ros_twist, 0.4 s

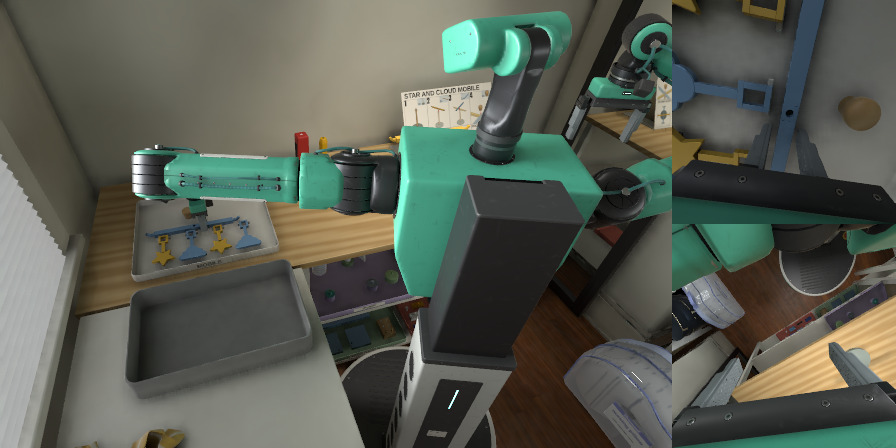R 260 -296 468, 0 -1 -100, 0 100 -1, 110. L 347 746 19, 1 0 -100, 92 40 1, 32. Base. Camera -594 240 890, 75 5 -66, 9 -100 2

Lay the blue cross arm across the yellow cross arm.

right_twist: {linear: {x: 0.000, y: 0.000, z: 0.000}, angular: {x: 0.00, y: 0.00, z: 0.00}}
right_gripper: {position: 0.110}
left_twist: {linear: {x: -0.001, y: 0.000, z: 0.006}, angular: {x: 0.00, y: 0.00, z: 0.00}}
left_gripper: {position: 0.000}
cmd_vel: {linear: {x: 0.000, y: 0.000}, angular: {z: 0.000}}
